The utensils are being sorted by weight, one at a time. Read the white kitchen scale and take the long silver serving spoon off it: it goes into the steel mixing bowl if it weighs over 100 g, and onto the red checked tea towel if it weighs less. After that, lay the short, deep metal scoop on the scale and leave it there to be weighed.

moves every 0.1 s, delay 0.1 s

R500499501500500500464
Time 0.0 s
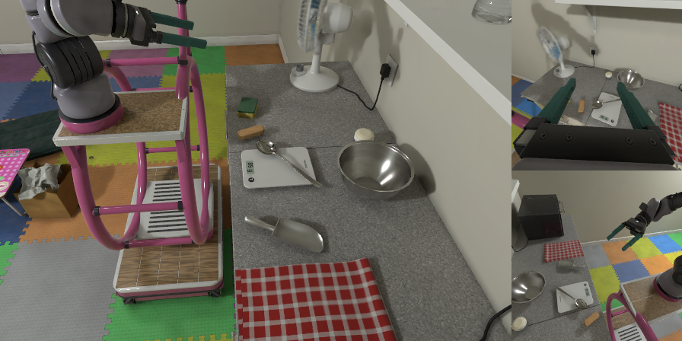C544 R466576441583536542542508410080e363496475

R504505502500501501500
R509513503499503502500
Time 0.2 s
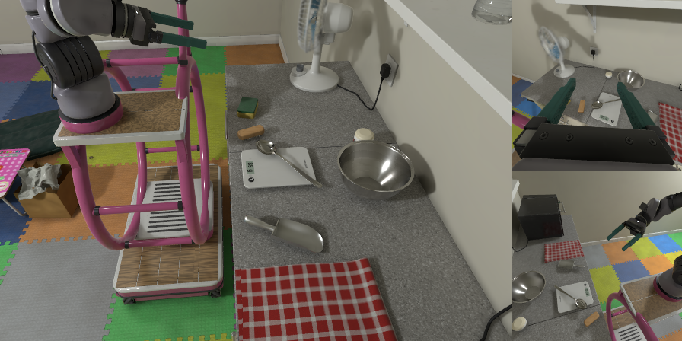C544 R466577441583536541541509409080e364496475

R514522504498506506500
R517528505497508511500
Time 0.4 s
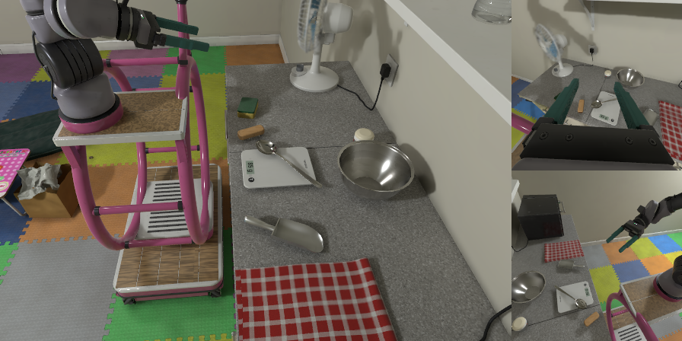C544 R469581441584540538537509408044e365496474

R518530506496509514500
R517529506495509515500
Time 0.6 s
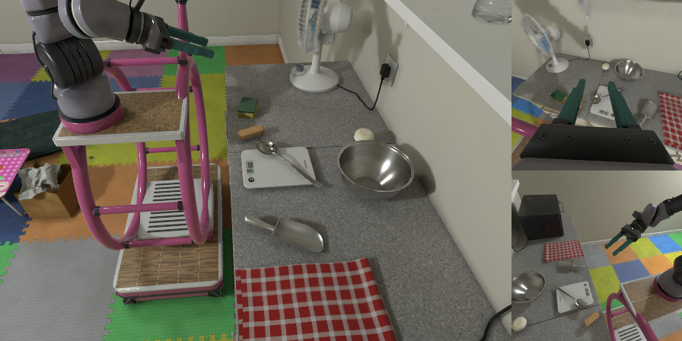C544 R473588442581549532531510405044e366496474

R515527505495509516500
R514526505496509517500
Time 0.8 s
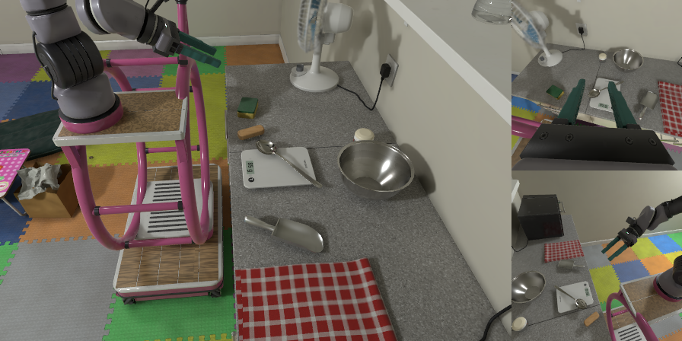C544 R476594444577559525524510403044e367496474

R514526505497510516500
R514526506498510515500
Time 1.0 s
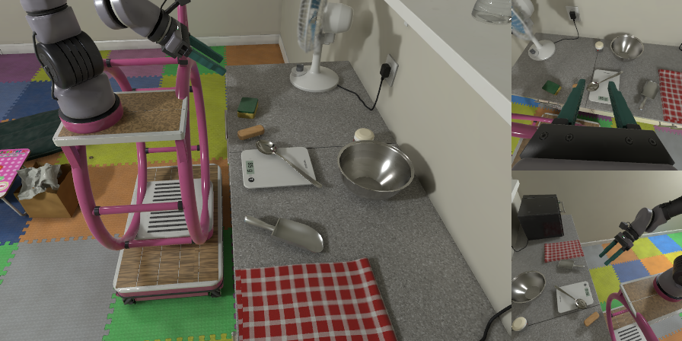C544 R479600444570569518516510402044e370496473

R516528506498512514500
R518531506499514512500
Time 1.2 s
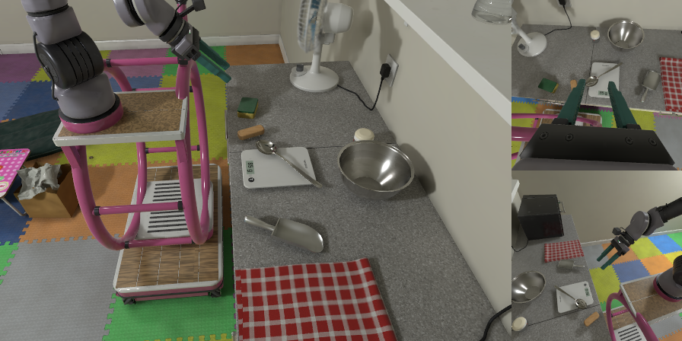C544 R483606446564576512507510401044e374496471

R521532507500517508500
R523533508499518504500
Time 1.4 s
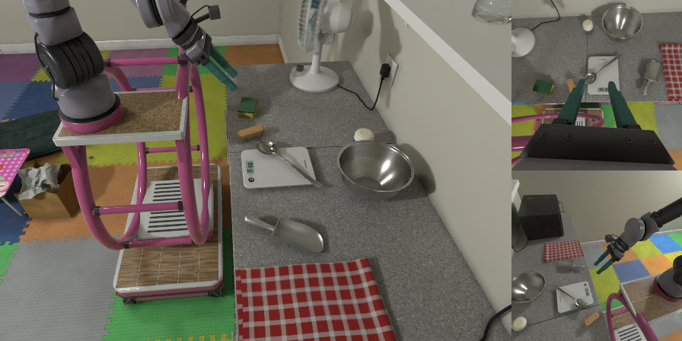C544 R487613447560580505494510401044e381497467

R519528507499515501500
R512519504499510500500e521505479
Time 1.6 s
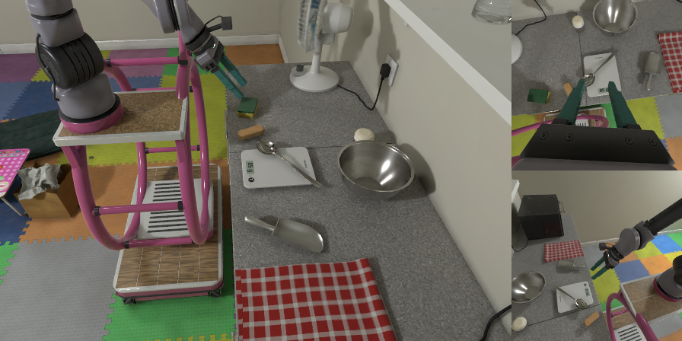C544 R492620448559581497483509402044e388498463

R506509502499506499500e510504476
R504505500499505498500e506504476
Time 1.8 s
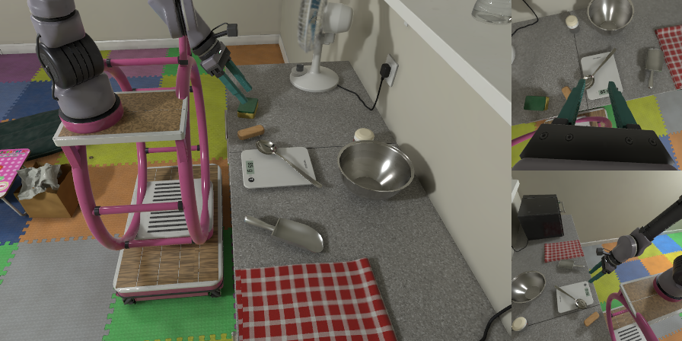C544 R493622449559581494478509403044e391499458

R505506502499505499500e508504479
R506507503499504499500
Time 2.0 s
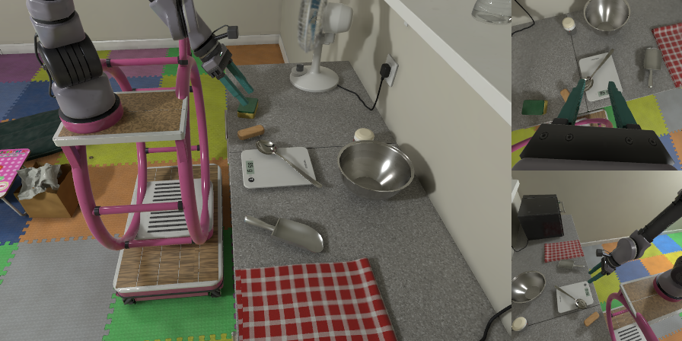C544 R494624449559580491474508404044e392499453

R506507503499504499500
R506507503500504498500
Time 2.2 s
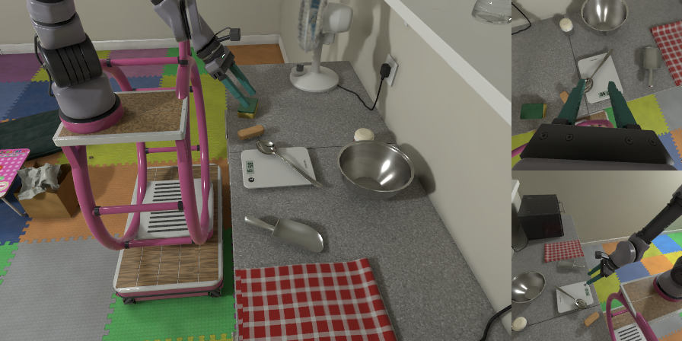C544 R495625449560579489472508404044e395501450

R511514503498508497500
R517523504496513495500e544523465
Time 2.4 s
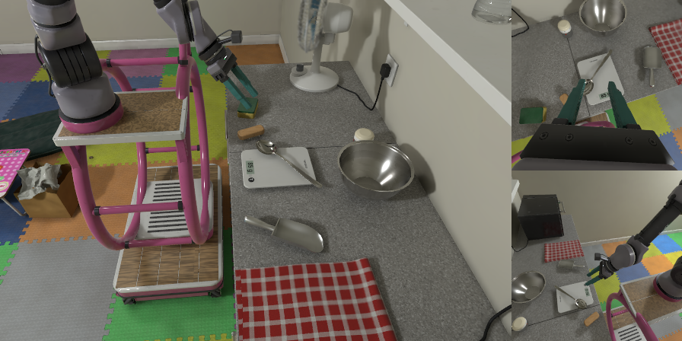C544 R497628449561578485467507406044e399503445

R521529505495516493500e559532465
R522530504494516492500e566536478
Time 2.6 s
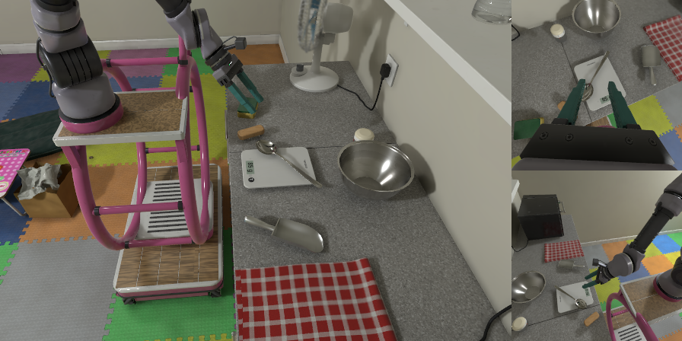C544 R502634450562575475456506410044e412509437

R522532504493516493500e569539494
R522534503492516494500
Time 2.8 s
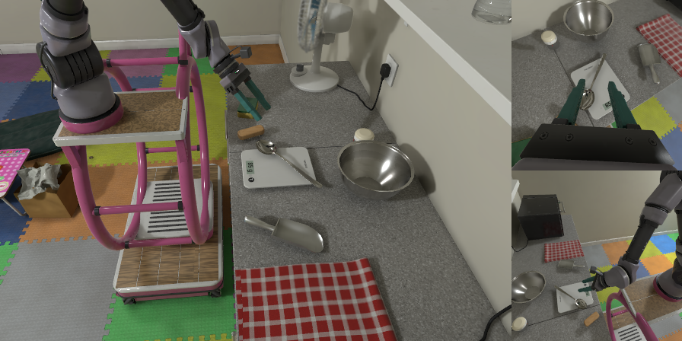C544 R506641451562570465446505416044e426517435

R522537501492515495500
R520538499493514496500
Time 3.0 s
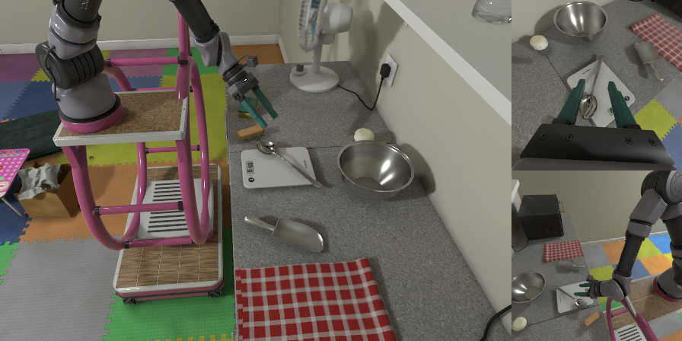C544 R511649451560566454438502422044e440527438

R515532497496511498500
R510523496498507500500
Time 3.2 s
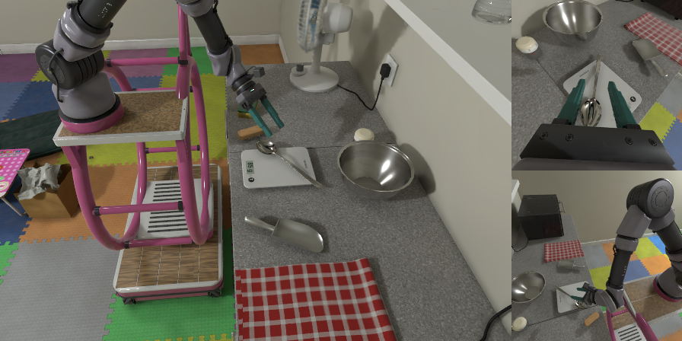C544 R515657451556563447431501428044e450535442

R504511496
R501503499500501500500
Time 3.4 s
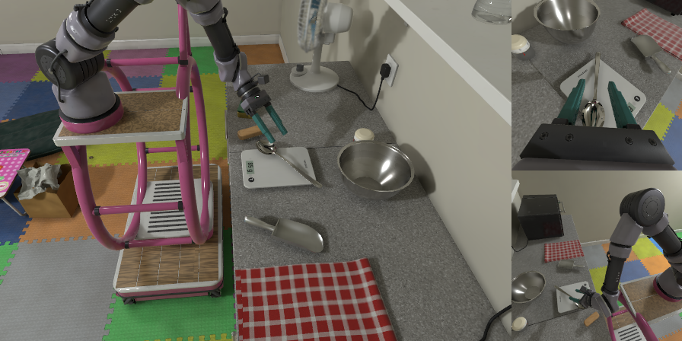C544 R516660450555563445429500429044e453538442

hold
hold
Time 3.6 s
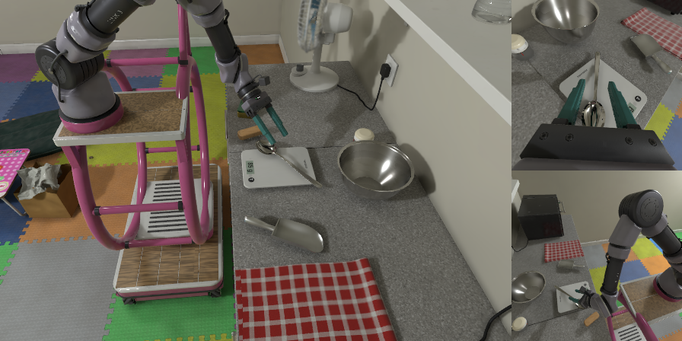C544 R516660450555563445429500430044e453538442

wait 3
R499498501
hold
hold
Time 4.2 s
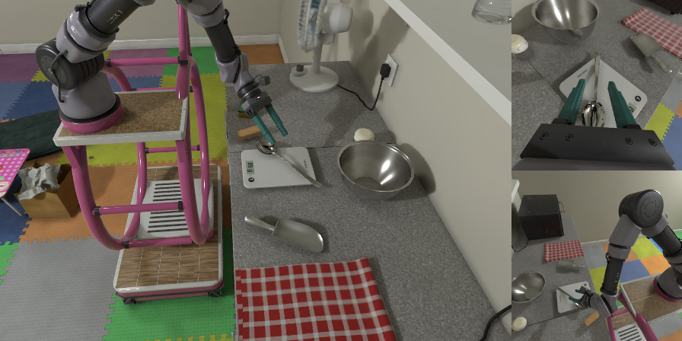C544 R516660450555563445429500430044e452538442

hold
R501507498e506513487
R504515495e511528471
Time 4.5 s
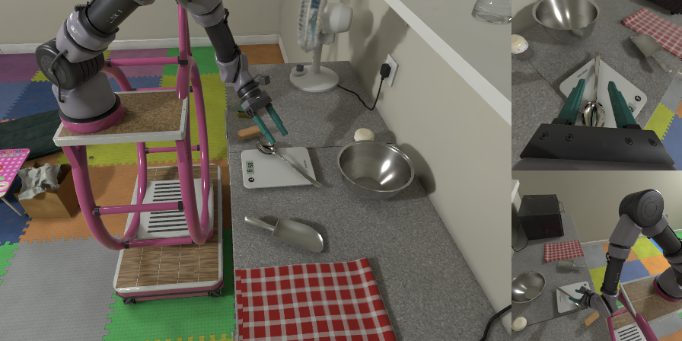C544 R516660450555563445429500430044e453539440

R507524491e514543460
R509527492e514546463
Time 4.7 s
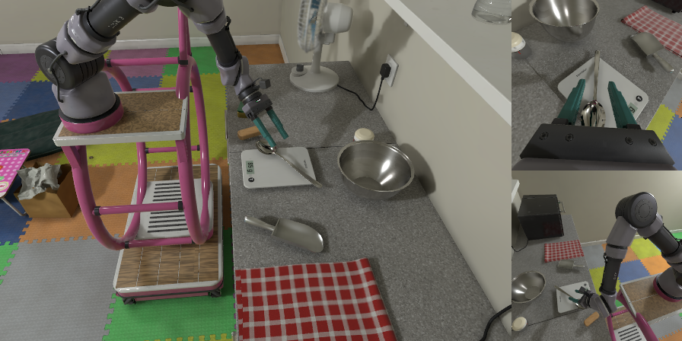C544 R517665448554563445429500430044e456548432

R508525493e511537476
R506518495e508524488
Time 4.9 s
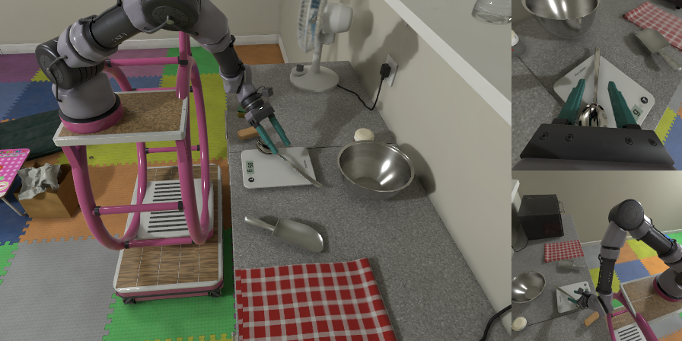C544 R519671446554563445429500430044e459556426

R504513496e505515494
R503509497500500500460e504511496
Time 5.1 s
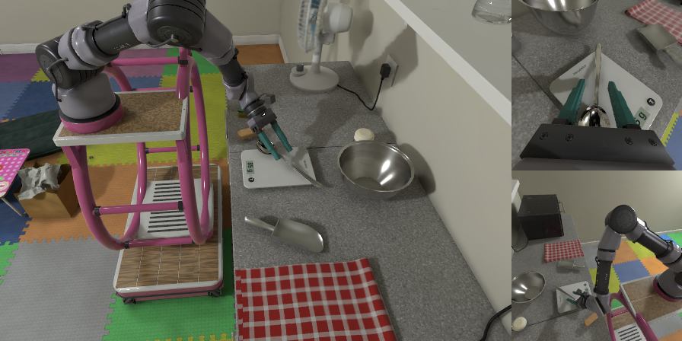C544 R521675445554563445429500430044e460560425

R501505499500500500460
R499502500500499500460
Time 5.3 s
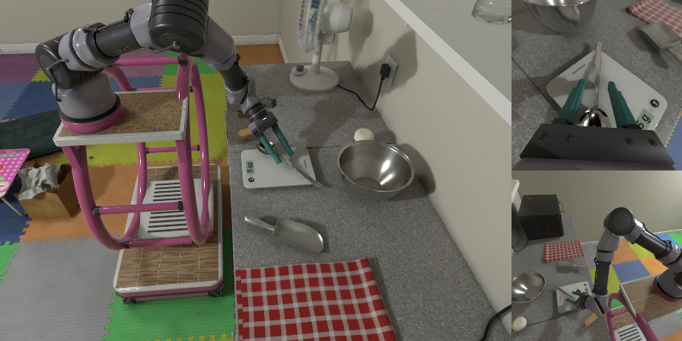C544 R521676445554563445429500430044e460561424

hold
R499499501500500500460
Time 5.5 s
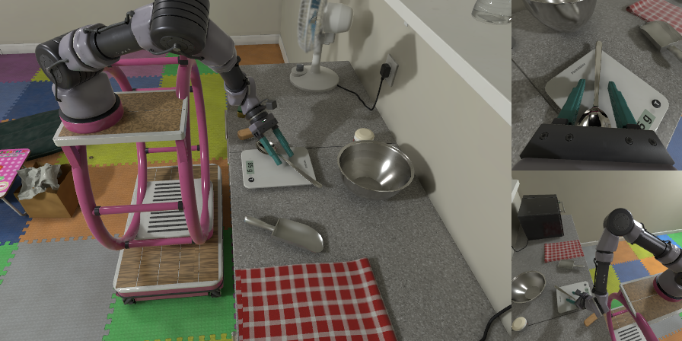C544 R521677444555563445429500429026e460561424

R500499501500500500489
hold
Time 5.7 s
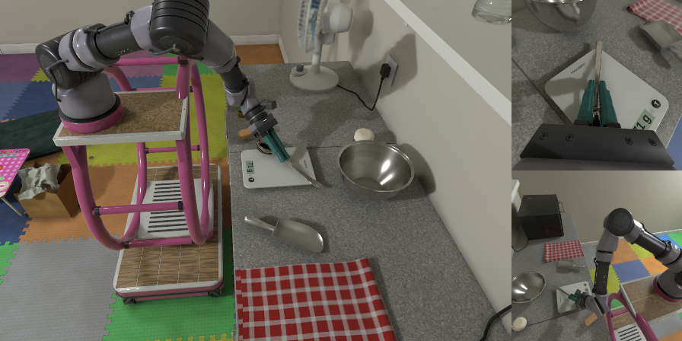C544 R521677445555563445429500430008e460561424

hold
hold
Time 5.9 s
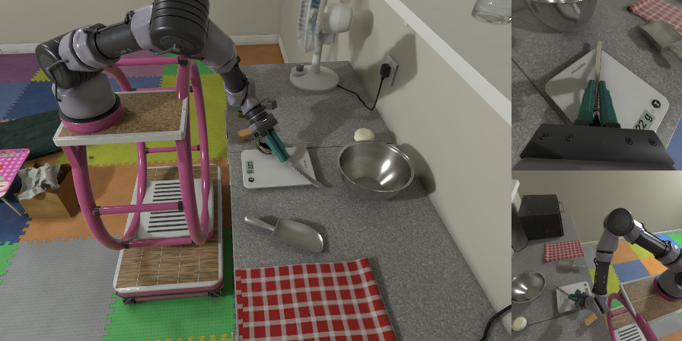C544 R521677445555563445429500429008e460561424

hold
R499490498
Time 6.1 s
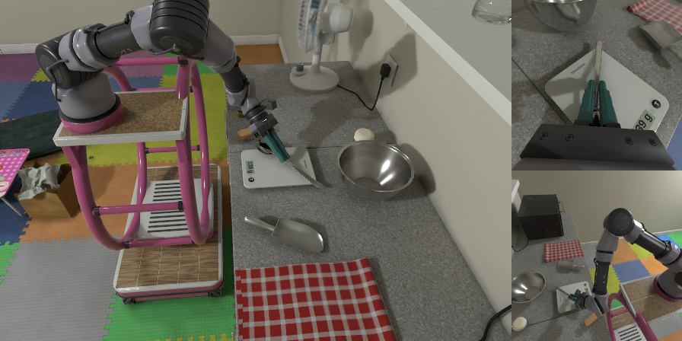C544 R521677445555563445429500429008e460561424

R500480492
R500474479500499500500e479479484
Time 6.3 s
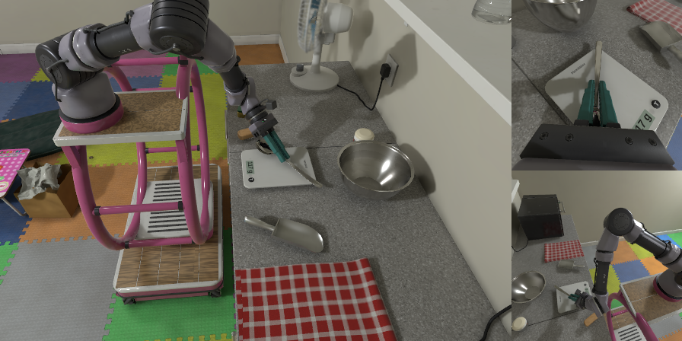C544 R521674444555563445429500429008e458558423

R500473465e472479474
R501476455500497499500e467482467
